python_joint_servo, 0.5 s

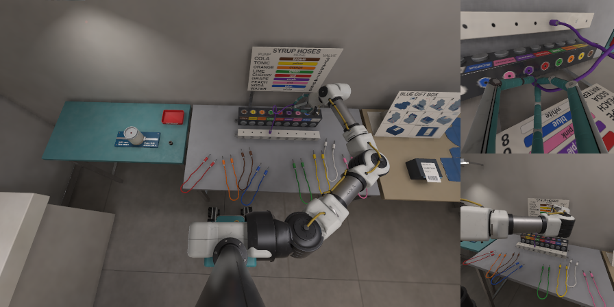R joints 73 56 -75 74 101 -63 -42, 715 -379 177, 32 42 -85, 51 68 53, 7, tips 0 -13 198, 4 3 199, -9 7 199. Torso joints 494. Base. Head 0 68. Camera 34 -11 1143, 37 1 -93, 0 -100 -1
arm.servo_j([1.271, 0.979, -1.307, 1.284, 1.761, -1.099, -0.734])
arm.gripper.move(0.007)
arm.move_thumb(0.000, -0.013, 0.198)
arm.move_index(0.004, 0.003, 0.199)
arm.move_middle(-0.009, 0.007, 0.199)
torso.move(0.494)
base.move(0.000, 0.000, 0.000)
head.move(0.001, 1.186)

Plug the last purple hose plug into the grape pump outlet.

arm.servo_j([1.243, 1.074, -1.366, 1.541, 1.509, -0.923, -0.181])
arm.gripper.move(0.000)
arm.move_thumb(0.000, -0.004, 0.195)
arm.move_index(-0.006, -0.003, 0.194)
arm.move_middle(0.002, -0.001, 0.194)
